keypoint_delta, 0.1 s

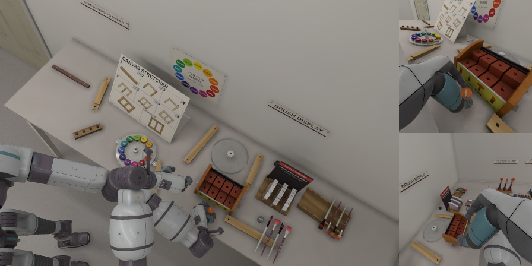R 49 1238 392, 26 82 51, 88 2 -48, 30, tips 21 23 153, 21 93 155, 9 54 93. L 221 1645 335, 51 79 34, 56 0 -83, 14, tips 22 -34 153, 23 -83 154, 9 -55 83. Base. Camera 1682, 9 90 42, 99 -10 0

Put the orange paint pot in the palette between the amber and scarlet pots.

R499500500t500500500i500499500m499499500 L494466505494502504512502482t500496499i501504499m500500500 B500500500
